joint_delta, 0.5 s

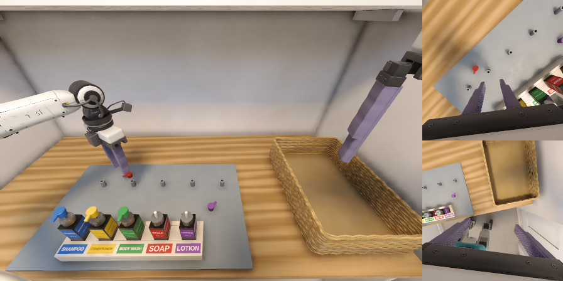R joints 141 36 -111 96 -50 97 -125, 405 -173 392, 0 0 -100, 0 -100 0, 128. L joints 82 78 -81 97 -91 92 6, 420 461 145, -1 -1 -100, -22 -98 1, 42. Torso joints 399. Base. Head 20 37. Camera 152 30 562, 75 27 -60, 34 -94 0

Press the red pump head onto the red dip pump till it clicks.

L428408476272473395137500 B500500500
